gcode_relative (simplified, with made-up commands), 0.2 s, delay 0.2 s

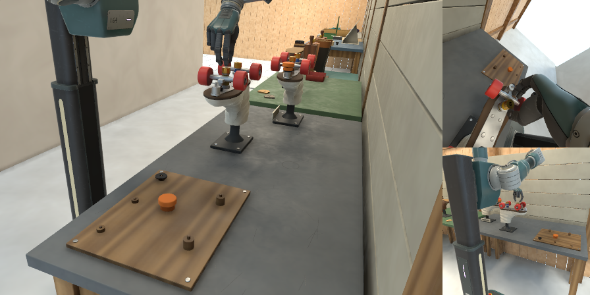R 480 -2 1053, 1 1 -100, 0 -100 -1, 33, tips 15 23 125, 23 71 125, 6 71 125, -10 40 66, -22 39 60. Base. Camera 815 -921 1199, -32 86 -40, 93 36 5

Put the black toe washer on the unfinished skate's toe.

G91 G1 X-4.6 Y-13.5 Z1.7 A0.1 B0.0 C5.5 S40.2
M100 (thumb) 0.1 -3.2 0.2
M100 (index) 0.6 3.5 -0.2
M100 (middle) -0.1 2.7 0.5
